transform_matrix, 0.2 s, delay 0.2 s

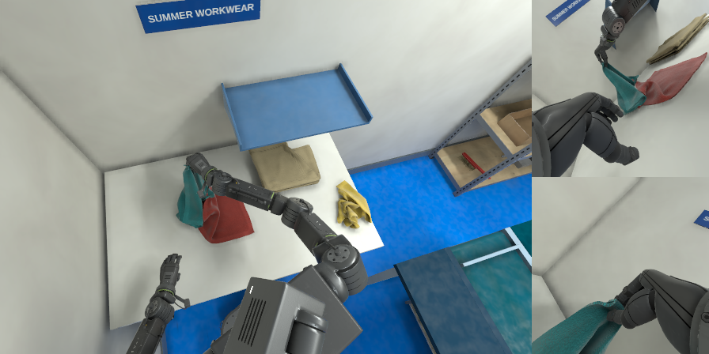R 730 -82 232, 65 12 -75, 73 14 66, 1, tips 14 25 106, 18 39 105, 6 39 105, -11 38 102, -23 47 92. L 436 157 93, 35 -24 -91, -74 53 -42, 53, tips 13 -7 104, 17 -72 105, 3 -72 105, -10 -73 102, -23 -74 92. Base. Camera 119 49 1214, 35 -32 -88, -59 -80 6
right matrix: -0.180 0.735 0.654 0.730 0.984 0.135 0.119 -0.082 -0.001 0.665 -0.747 0.232; gripper: 0.001; thumb: 0.014 0.025 0.106; index: 0.018 0.039 0.105; middle: 0.006 0.039 0.105; ring: -0.011 0.038 0.102; little: -0.023 0.047 0.092
left matrix: -0.582 -0.736 0.346 0.436 -0.813 0.529 -0.244 0.157 -0.004 -0.423 -0.906 0.093; gripper: 0.053; thumb: 0.013 -0.007 0.104; index: 0.017 -0.072 0.105; middle: 0.003 -0.072 0.105; ring: -0.010 -0.073 0.102; little: -0.023 -0.074 0.092
base: 0.000 0.000 0.000

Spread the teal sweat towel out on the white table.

right matrix: -0.260 0.687 0.678 0.693 0.966 0.184 0.184 -0.061 0.001 0.703 -0.712 0.291; gripper: 0.000; thumb: 0.015 0.052 0.095; index: 0.015 0.026 0.098; middle: 0.004 0.031 0.102; little: -0.023 0.046 0.091
left matrix: -0.582 -0.736 0.346 0.436 -0.813 0.529 -0.243 0.158 -0.004 -0.423 -0.906 0.093; middle: 0.004 -0.073 0.105; ring: -0.011 -0.073 0.102; little: -0.023 -0.074 0.091
